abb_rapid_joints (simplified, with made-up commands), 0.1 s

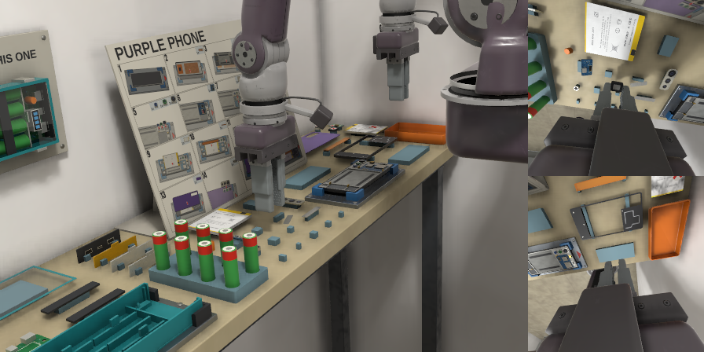R joints 12 16 26 114 0 24 -12, 370 -256 127, -1 0 -100, 0 -100 0, 12. L joints -1 30 30 107 -2 13 3, 394 183 51, 1 1 -100, 0 -100 -1, 20. Torso joints 777. Base. Camera -137 954 394, 54 -78 -31, -83 -55 -7
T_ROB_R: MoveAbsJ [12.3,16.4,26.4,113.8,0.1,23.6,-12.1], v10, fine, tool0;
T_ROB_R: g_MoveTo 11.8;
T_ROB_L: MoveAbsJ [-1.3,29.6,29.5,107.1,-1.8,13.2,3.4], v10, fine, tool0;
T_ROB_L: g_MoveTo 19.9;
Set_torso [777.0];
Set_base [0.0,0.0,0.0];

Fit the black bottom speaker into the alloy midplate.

T_ROB_R: MoveAbsJ [12.4,16.4,26.5,113.8,0.1,23.6,-12.2], v10, fine, tool0;
T_ROB_L: MoveAbsJ [-8.2,28.3,30.5,109.1,-1.3,11.8,9.7], v300, fine, tool0;
T_ROB_L: g_MoveTo 12.1;
Set_base [0.2,0.2,0.0];
